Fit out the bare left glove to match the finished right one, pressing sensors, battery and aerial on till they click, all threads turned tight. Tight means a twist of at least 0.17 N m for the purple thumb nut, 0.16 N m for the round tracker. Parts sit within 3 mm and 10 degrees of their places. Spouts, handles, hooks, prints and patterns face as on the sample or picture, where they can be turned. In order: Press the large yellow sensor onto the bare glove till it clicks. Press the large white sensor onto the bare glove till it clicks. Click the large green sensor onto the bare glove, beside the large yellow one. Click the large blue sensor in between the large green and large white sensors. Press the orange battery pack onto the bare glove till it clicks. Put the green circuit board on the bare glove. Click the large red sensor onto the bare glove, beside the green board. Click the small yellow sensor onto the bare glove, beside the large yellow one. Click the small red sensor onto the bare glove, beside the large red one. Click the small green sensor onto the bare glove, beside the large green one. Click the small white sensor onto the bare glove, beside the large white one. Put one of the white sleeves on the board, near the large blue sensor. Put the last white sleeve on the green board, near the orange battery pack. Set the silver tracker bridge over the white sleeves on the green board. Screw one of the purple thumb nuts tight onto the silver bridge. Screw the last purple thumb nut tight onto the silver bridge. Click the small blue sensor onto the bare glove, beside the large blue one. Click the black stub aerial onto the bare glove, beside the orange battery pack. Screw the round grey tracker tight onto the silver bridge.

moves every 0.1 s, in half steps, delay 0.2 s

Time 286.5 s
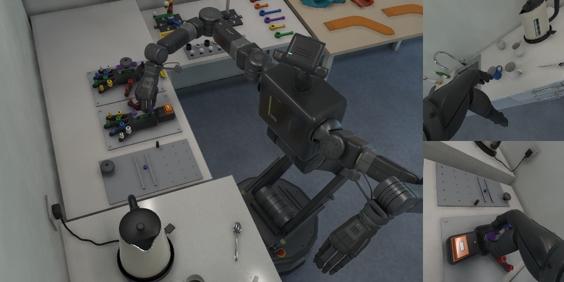C552 R451829551500600500461500408019t515529624i524563625m506563625r490540566l479539559e508783632 L590763370500600500583500556096t515512623i521394624m504394625r487393622l472396602e666761410

R500500500500512500500i500495500m500501500
R499500502502538501500t501508498i500498499m500497498
R499500502502564501500t502522494i498492497m499491496r500501498l500500498
R500500500500552500500t504531488i497486494m499484493r500500497
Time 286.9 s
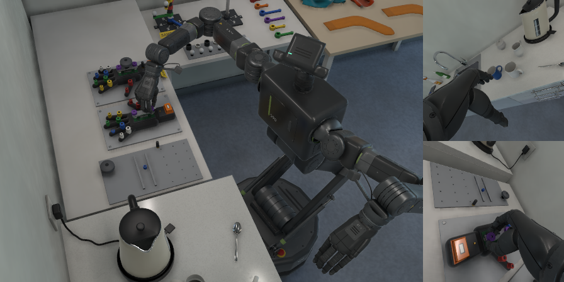C552 R451829551500600500451500413017t515529624i524561626m506562625r490540566l479539559e509783633 L590763370500600500583500556096t515512623i521394624m504394625r487393622l472396602e666761410

R498498499498526499500t503524491i498489496m499486494l501500497
Rt505521492r500500497
Rt506524491i498489496m499485493r500500497l501501498
Rt506528489i498488495m499483492r500500497l500500498
